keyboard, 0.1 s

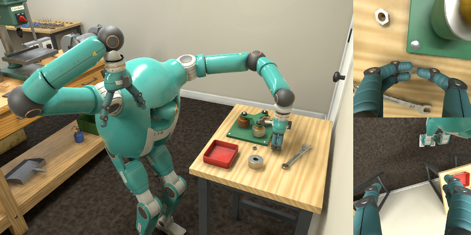R -191 430 789, 0 100 0, 68 0 73, 126, tips 0 -75 146, 12 74 147, -12 74 147. L 390 740 991, 0 100 1, 41 -1 91, 9, tips 0 17 129, 12 -7 130, -12 -10 131. Base. Camera 1591, -3 50 87, 100 5 0

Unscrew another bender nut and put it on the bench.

L> z2 thumb 0 3 0 index 0 -2 0 middle 0 -2 1
